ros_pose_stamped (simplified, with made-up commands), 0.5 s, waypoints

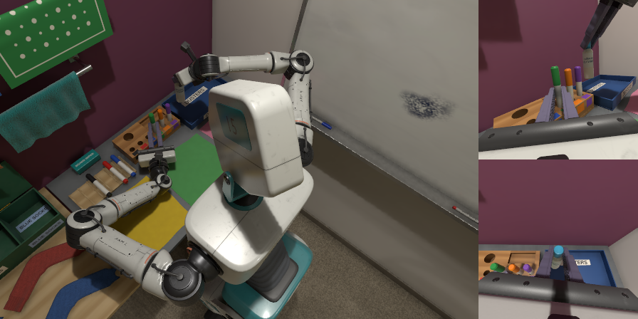R 596 -287 955, 70 -10 -71, -14 -99 0, 23. L 572 -113 839, 79 -61 0, -61 -79 1, 17. Base. Camera -83 300 1799, 27 -46 -85, -78 -62 8
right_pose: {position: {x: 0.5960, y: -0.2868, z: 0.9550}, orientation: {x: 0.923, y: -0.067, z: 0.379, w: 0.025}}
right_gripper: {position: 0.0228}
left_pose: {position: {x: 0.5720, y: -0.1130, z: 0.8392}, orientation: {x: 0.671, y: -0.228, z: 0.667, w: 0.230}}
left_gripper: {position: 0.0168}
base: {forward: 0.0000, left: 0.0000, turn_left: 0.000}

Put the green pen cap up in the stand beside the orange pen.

right_pose: {position: {x: 0.5959, y: -0.2874, z: 0.9555}, orientation: {x: 0.923, y: -0.067, z: 0.379, w: 0.025}}
right_gripper: {position: 0.0000}
left_pose: {position: {x: 0.5717, y: -0.1130, z: 0.8276}, orientation: {x: 0.667, y: -0.234, z: 0.668, w: 0.233}}
left_gripper: {position: 0.0000}
base: {forward: -0.0005, left: 0.0000, turn_left: 0.000}
